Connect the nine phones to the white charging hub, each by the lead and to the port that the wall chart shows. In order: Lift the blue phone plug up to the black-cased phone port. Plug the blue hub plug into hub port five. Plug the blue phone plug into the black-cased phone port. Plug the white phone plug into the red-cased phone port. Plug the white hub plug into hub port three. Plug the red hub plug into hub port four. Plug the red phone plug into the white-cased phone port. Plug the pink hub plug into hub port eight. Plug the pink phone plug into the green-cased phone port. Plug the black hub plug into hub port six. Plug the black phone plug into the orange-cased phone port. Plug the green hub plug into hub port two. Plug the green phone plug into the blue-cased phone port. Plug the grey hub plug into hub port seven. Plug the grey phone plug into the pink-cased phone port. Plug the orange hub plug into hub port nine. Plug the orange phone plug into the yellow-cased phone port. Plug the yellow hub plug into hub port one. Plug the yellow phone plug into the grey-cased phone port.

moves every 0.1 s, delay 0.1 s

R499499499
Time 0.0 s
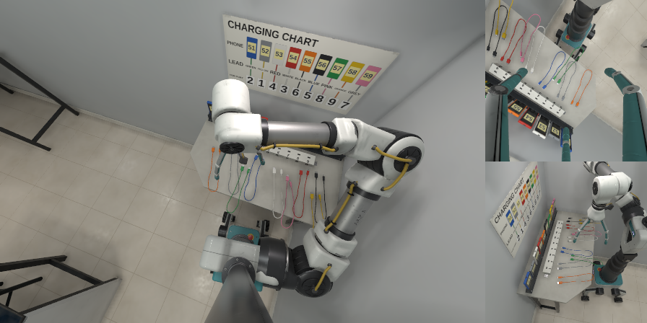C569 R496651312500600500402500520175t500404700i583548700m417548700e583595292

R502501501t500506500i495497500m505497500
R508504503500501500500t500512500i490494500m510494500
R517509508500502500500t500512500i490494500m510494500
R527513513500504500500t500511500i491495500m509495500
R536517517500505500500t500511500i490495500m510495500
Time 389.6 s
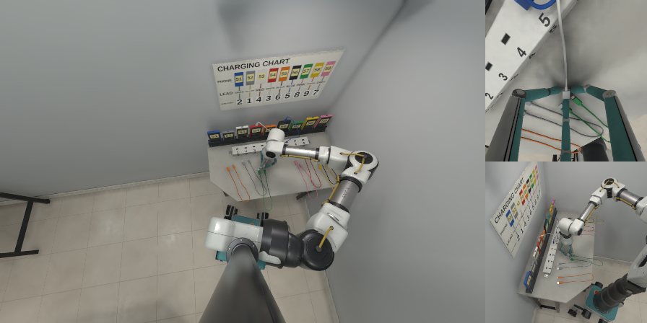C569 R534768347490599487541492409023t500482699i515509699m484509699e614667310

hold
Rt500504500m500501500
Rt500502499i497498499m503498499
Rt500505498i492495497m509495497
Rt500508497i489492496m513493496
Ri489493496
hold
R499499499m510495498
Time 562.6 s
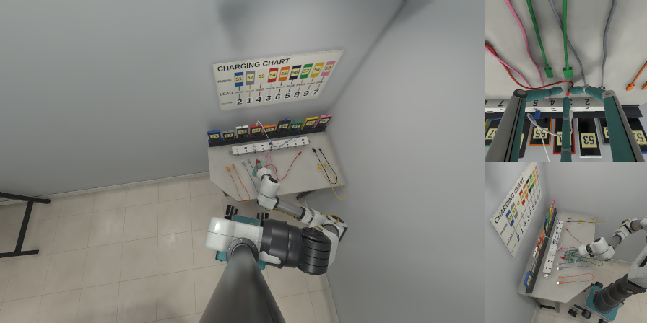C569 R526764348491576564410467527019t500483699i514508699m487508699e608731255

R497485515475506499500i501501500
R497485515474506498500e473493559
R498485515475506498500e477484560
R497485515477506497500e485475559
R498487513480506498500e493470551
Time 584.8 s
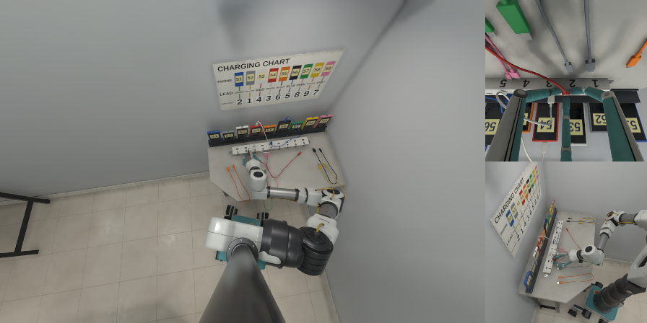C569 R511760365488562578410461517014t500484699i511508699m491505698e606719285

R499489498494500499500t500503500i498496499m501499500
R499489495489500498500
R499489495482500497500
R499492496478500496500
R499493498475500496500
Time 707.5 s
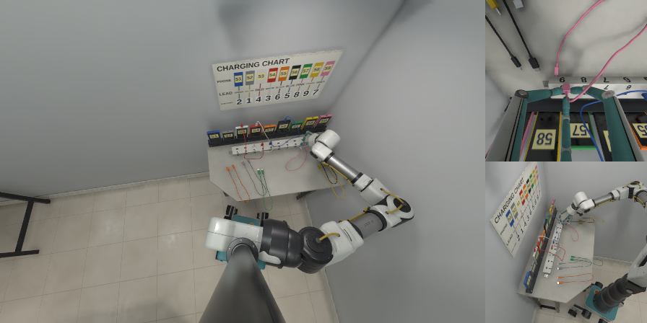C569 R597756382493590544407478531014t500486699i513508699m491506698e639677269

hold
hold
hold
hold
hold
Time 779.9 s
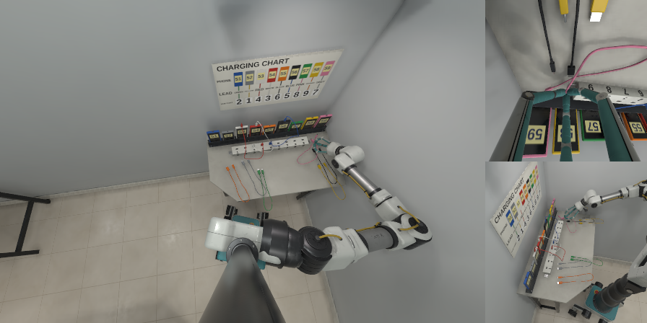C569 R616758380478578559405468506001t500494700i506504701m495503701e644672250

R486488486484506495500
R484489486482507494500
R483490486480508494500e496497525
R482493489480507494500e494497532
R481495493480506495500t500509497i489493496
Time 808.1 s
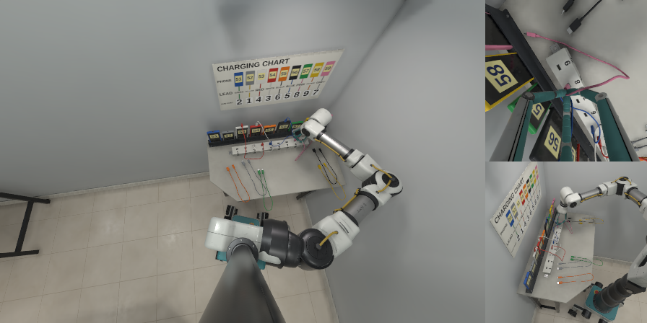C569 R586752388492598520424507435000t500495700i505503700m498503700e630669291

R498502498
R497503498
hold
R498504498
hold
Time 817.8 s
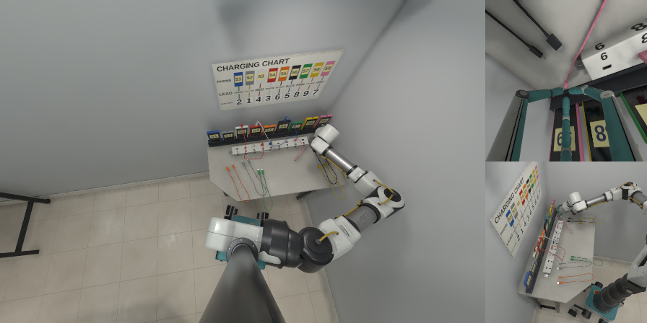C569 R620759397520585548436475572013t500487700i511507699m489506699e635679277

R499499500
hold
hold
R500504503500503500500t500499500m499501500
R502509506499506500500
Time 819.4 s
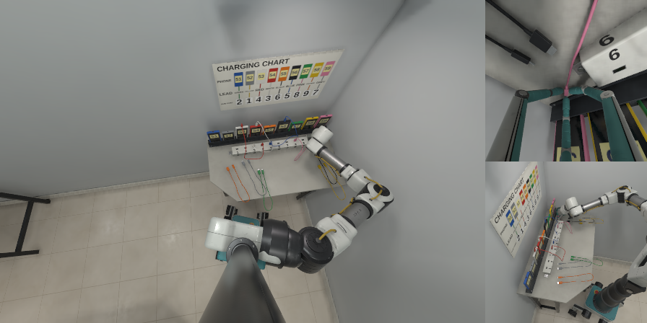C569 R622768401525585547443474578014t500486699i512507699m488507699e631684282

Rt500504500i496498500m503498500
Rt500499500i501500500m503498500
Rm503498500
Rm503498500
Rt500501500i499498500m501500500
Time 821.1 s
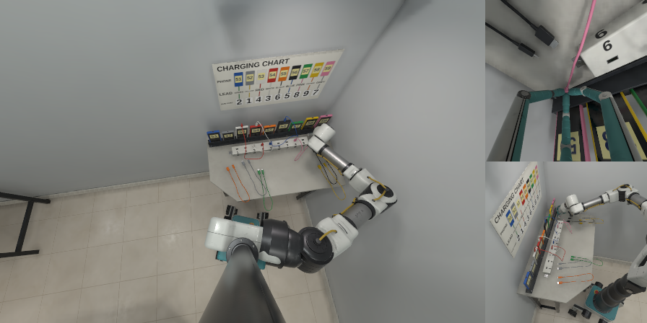C569 R622762400525585547443474578003t500490699i508506699m497502698e632681281

Ri494492497
hold
hold
R496494493503498499500
R493489487506495498500i494492496m500501500
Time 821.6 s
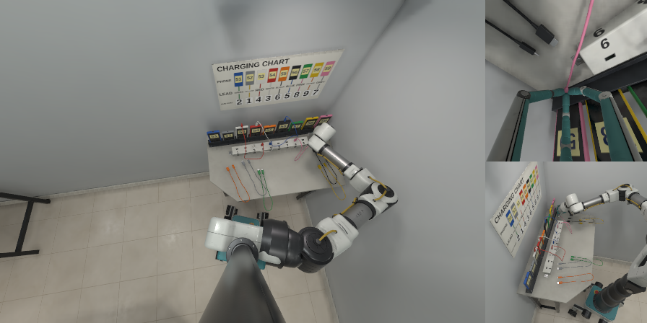C569 R622761400525585547443474578003t500490699i509505699m497501698e633681281

R488485477509492496500
R484484471511489495500m499501500
R478488467512488495500
R474493466513487496500t500506498
R471498469513487496500t500507498i493492497m501499500
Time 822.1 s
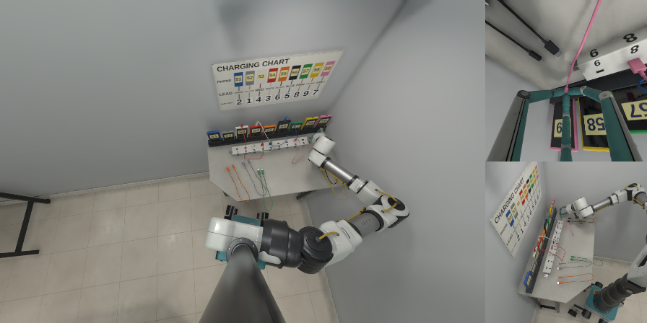C569 R615755390522574563430467563004t500490699i509505699m496502698e639681265

R471502474512487497500t500508497i492491496m502498499
R473507484510488497500t500507497i493491496m501499500e504504480
R476511494508490498500t500505499i494492497m499500501
R484513501505493499500i494493497
R491511504t500506498
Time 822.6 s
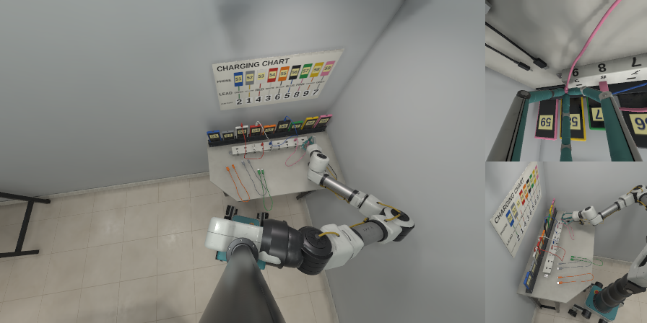C569 R604757385514564575420462547004t500490699i509505699m496502698e641682258

R497508503t500504498i496495498m499500500
R498505502
R499503501t500504499
Rt500503499i497496498
Rt500501500i499499500
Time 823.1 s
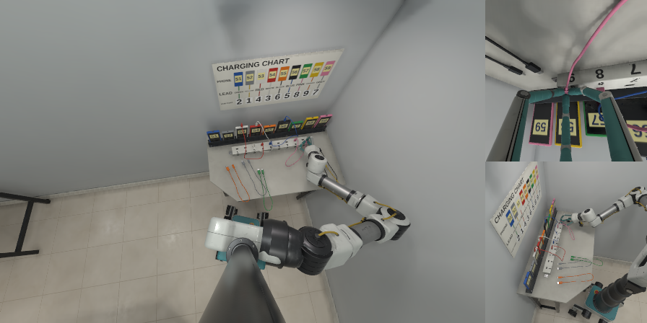C569 R603760386512563577420461545005t500490699i509506699m495502699e640685258

Rt500499500i501500500
Rt500498500i501500500m499501500
Rt500498500i502500500m498501500
Rt500498500i502500500m498501500
Rt500498500
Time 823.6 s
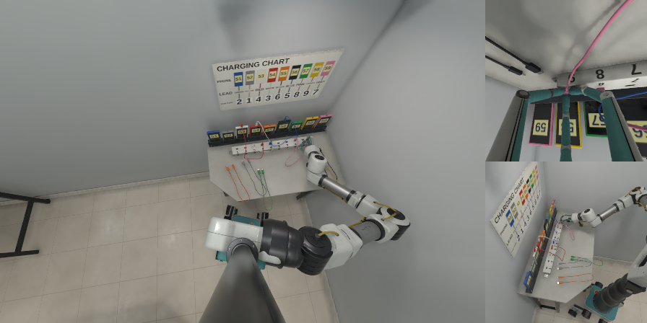C569 R603760386512563576420461545009t500488698i511507699m493503699e640685258

R498498496t500498500
R497497492499500500500t500498500
R497496488498500500500t500498501
R496495486497500500500
R496494486497500501500m497502500
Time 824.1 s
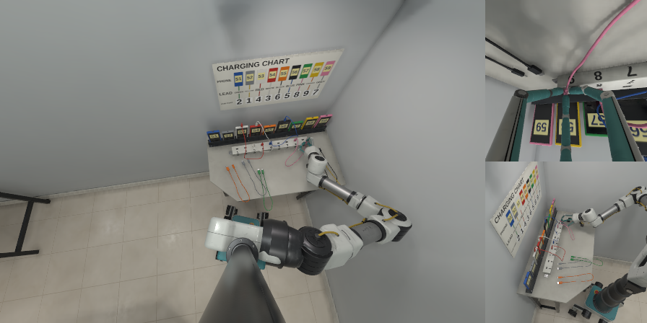C569 R603760383512564576420462546011t500486699i511507699m493504699e640684257

R497495487497500500500t500501500m496503500
R498496491
Rt500500501m498502501
R498498499
Rt500499500i501500500
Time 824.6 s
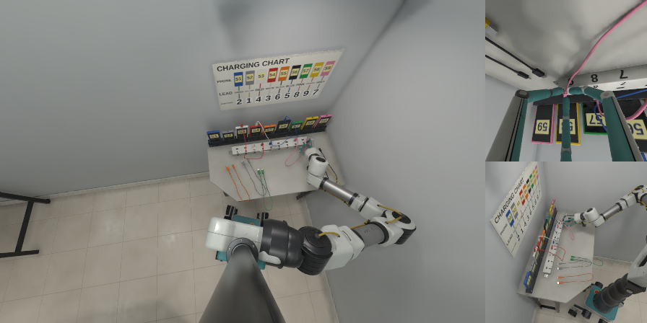C569 R602759379512567573420463547015t500486700i511507699m488507699e642682255

hold
hold
hold
hold
hold
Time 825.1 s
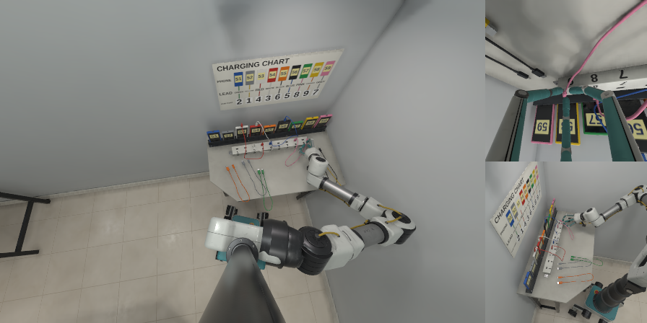C569 R602759379512567573420463547016t500486699i512507699m488507700e642682255

hold
hold
hold
hold
hold
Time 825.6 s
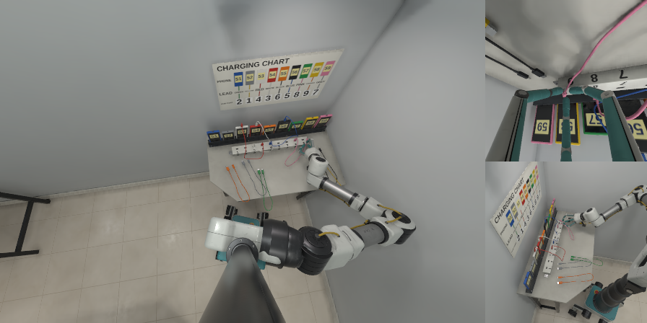C569 R602759379512567573420463547016t500486699i512507699m488507700e642682255

hold
hold
hold
hold
hold
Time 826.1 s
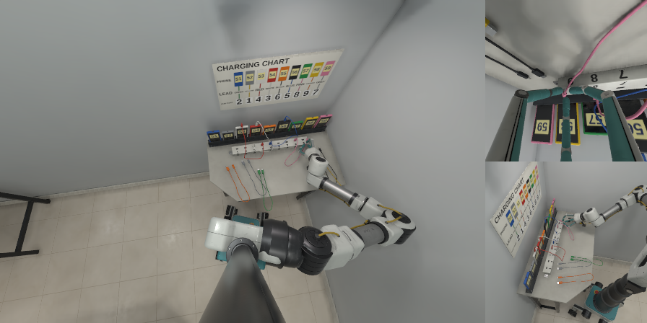C569 R602759379512567573420463547016t500486699i512507699m488507700e642682255

hold
R500501500500496500500t500501500i499500500m502499500
R501503501500493501500t500505498i494497498m507496497
R503504501500491501500t500501500i499500500m500499500
R502504501500492500500t500502499i497498499m503498499
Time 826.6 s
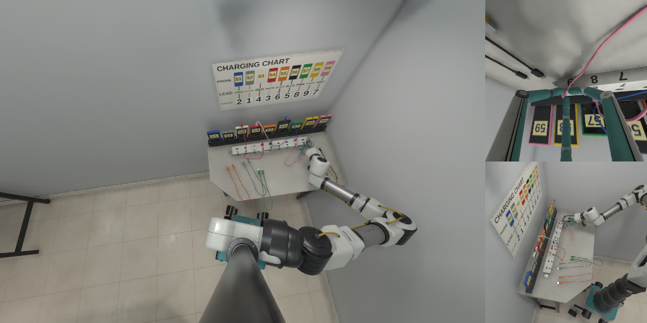C569 R602760380508567574418463543008t500489698i509505698m492505698e642682254

R501504500t500498501i502501501m497502501
R499504500t500499501i502501501
R499503500
hold
Rm499500501
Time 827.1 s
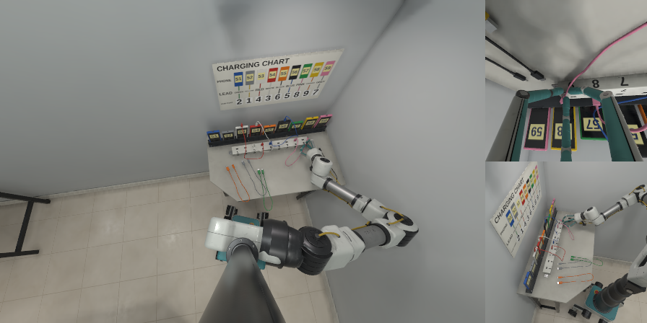C569 R602762380504567574415463538012t500487700i511506699m489506699e642681253

hold
Ri501501501
hold
hold
hold
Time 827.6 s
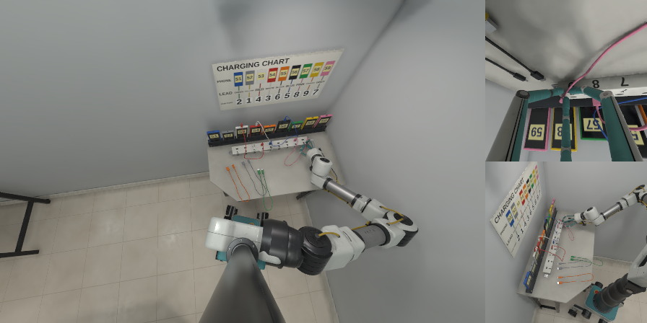C569 R602762380504567574415463538013t500487700i511506700m488506700e642681253

hold
hold
hold
Ri500502500
hold
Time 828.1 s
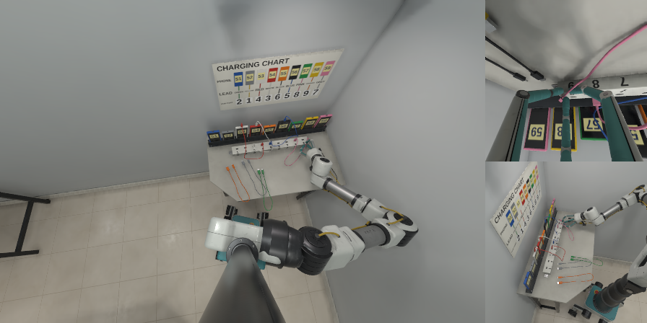C569 R602762380504567574415463538013t500487700i512506700m488506700e642681253

hold
Rt500501500m501500500
Rt500505500i496498500m505497500
Rt500505500
Rt500505500i495498500m505497500
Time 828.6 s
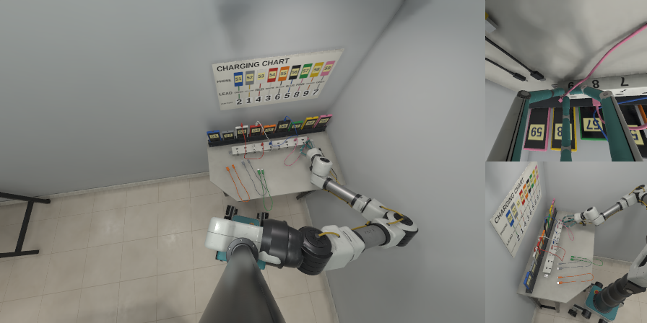C569 R602762380504567574415463538008t500490700i511505700m491505700e642681253

Rt500505500i495498500m506497500
Rt500506500i494498500m506497499
Rt500507499i494498499m507496498
Rt500503499i493498499m508495498
Ri492497499m504497499
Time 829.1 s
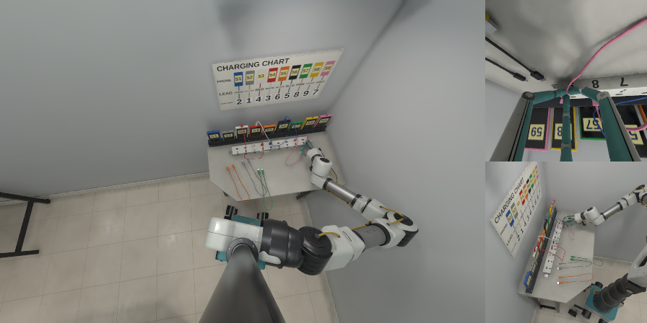C569 R602762380504567574415463538003t500493701i509504701m493505701e642681254

Rm504497498
Rt500508497i493498497m508495496
Rt500513495i487495494m514491493
Rt500517493i481492491m519488490
Ri481491492m520488491
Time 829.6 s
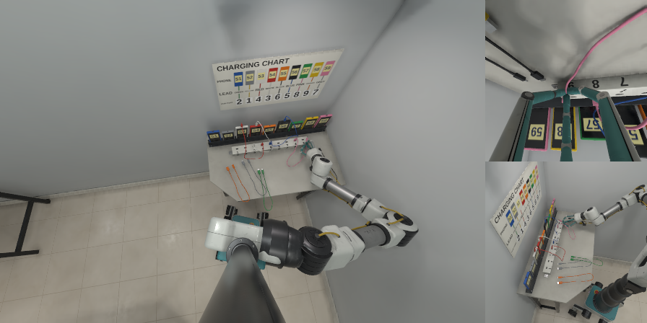C569 R602762380504567574415463538001t500494700i508503700m495504701e642681254

hold
R499497499m519488491
R499495499
R499491498
R499488496499500500500t500514495i484492493m516489492
R500486495496499500500t500510497i489495496m512492495
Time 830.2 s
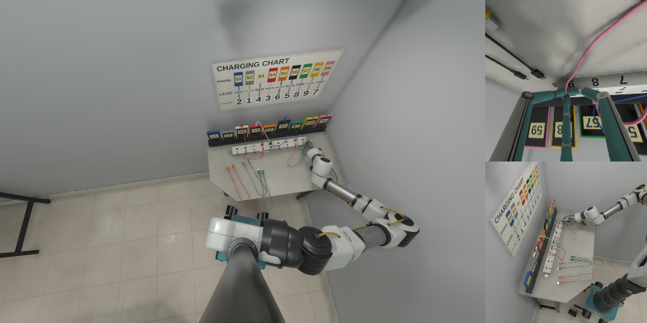C569 R602760380504567574415463538001t500494700i508503700m496504701e642681253

R500487493491498500500t500509497i490496497m510493496
R500488493487498500500
R499490492483497500500
R499491491480497500500
R499490491479496500500t500510497i489495496m511492495
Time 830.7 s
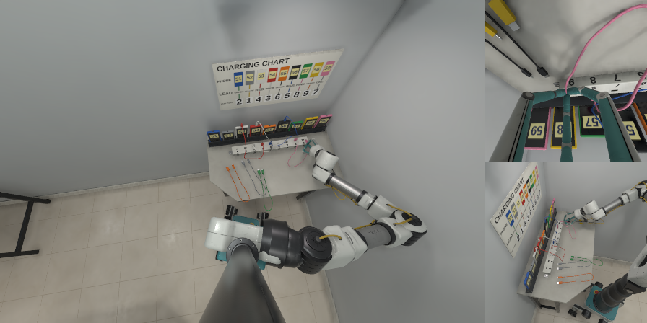C569 R603756377502578563414469541001t500494700i508503700m495504701e644675254

R499491491481497501500t500511496i487494495m513491494
R499493492485497501500t500512495i486493494m514490493e499485515
R499495494490498500500t500511496i488494495m513491494
R499496497494499500500t500509497i490495497m510492496
hold
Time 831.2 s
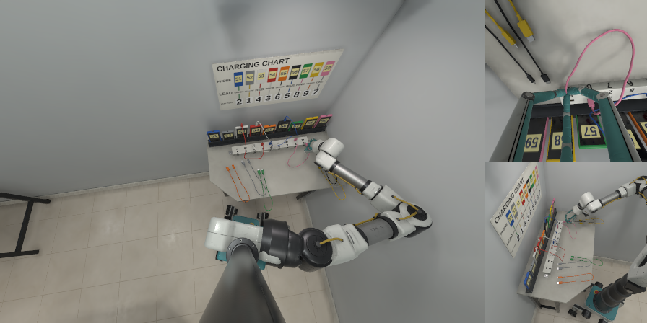C569 R603755372499590544413478543001t500494700i508503700m496505701e643668261

Ri490495496
R498499499m510492495
hold
R498498498496499499500
R499496498489496499500
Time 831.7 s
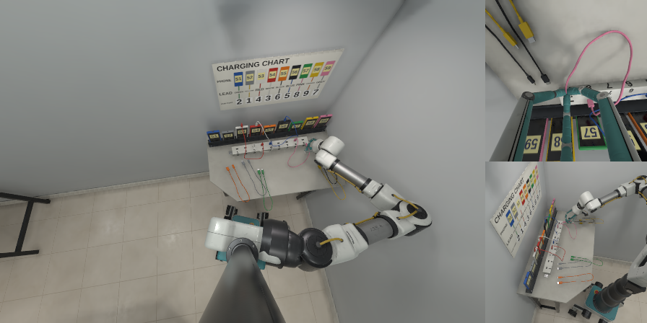C569 R603754372499591542413479544001t500494700i508503700m496504701e643667262

R498495501481494498500
R496494506474492497500
R493495511473491497500i489495496m511492495
R492494514476492497500t500511496i488494495m513491494
R493494514485495498500t500512495i486493494m514490493
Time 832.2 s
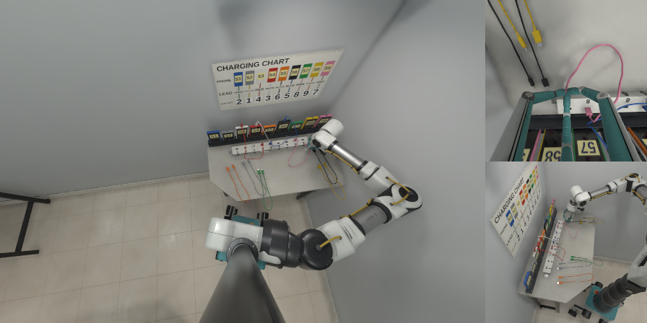C569 R602754372499599513408494539001t500494700i508503700m496504701e638665277

R495494512495497499500t500509496i490495496m510492495
R497494509505499501500t500509497
R499496507512500502500
R499497505517500503500
R499498503519500503500
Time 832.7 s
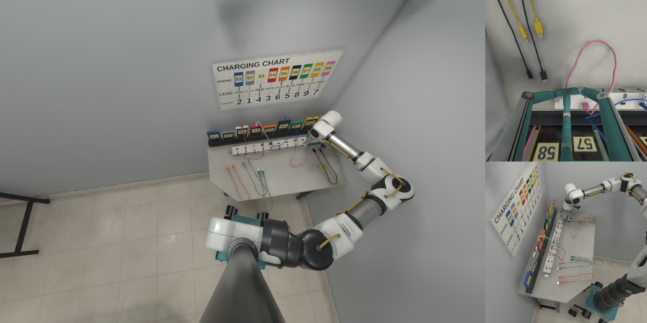C569 R601752377498599512407494536001t500494700i508503700m496504701e635664284

R499499501521500503500
R499500499522500503500
R499499497519500503500
R498497495514500502500
R498493496503500501500e504495490
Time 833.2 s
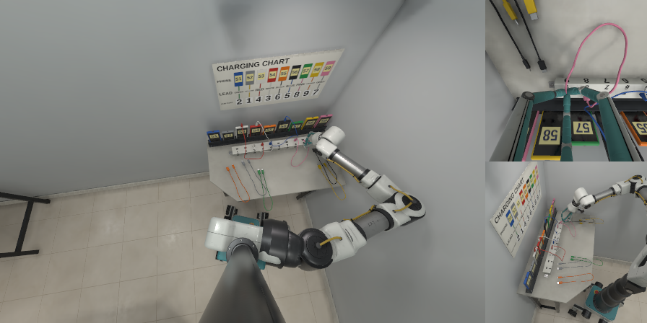C569 R600752379494592540407480532001t500494700i508503700m496504701e641667270

R497488498492500499500
R496483502484500498500
R495483503480500497500
R495485502484500497500t500510496i488494496m511491495
R497490500490500498500t500509497i490495497m510492496
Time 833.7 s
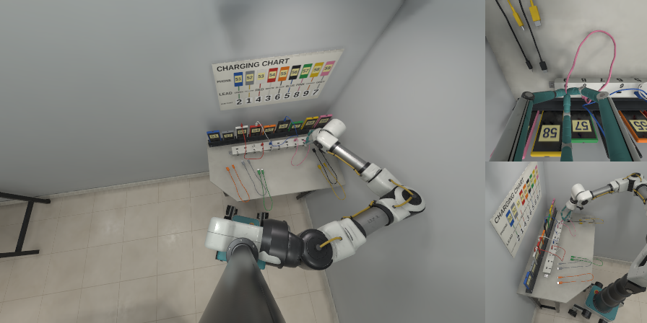C569 R600747379496596526407486534001t500494700i508503700m496504701e639664274

hold
R499498498i490495496
hold
hold
hold
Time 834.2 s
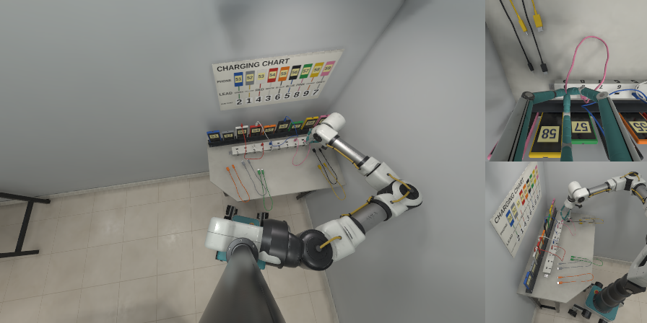C569 R600746378497598521407490535001t500494701i508503700m496504701e637662279

R501501495494500499500
R502505491489500498500
R502509491486500498500
R501514492486500498500
R500518496489500498500
